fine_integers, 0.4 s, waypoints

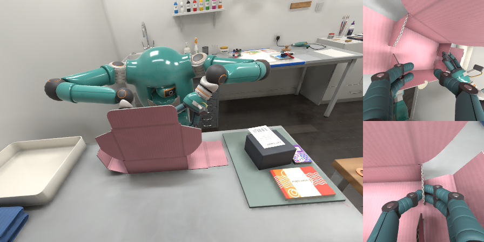R 583 -113 850, 69 2 -73, 1 -100 -3, 0, tips 0 -7 143, 12 7 144, -12 8 145. L 533 89 922, 18 -65 -74, 13 -73 67, 40, tips 0 29 145, 12 -27 147, -12 -28 147. Base. Camera 1044 119 1293, -83 -2 -56, 4 99 -9
58257,-11314,85043,-28939,57,-11491,0,0,-705,14286,1152,710,14402,-1152,769,14462,53310,8935,92216,24008,2429,1559,3965,0,2936,14527,1151,-2722,14651,-1152,-2754,14663,0,0,0

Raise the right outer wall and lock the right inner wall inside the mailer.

58383,-11375,84632,-28998,41,-11410,0,0,896,13420,1152,-289,14003,-1152,-619,13774,53534,8927,91319,24032,2465,1543,3984,0,2965,14533,1152,-2755,14658,-1151,-2881,14669,-63,1,1
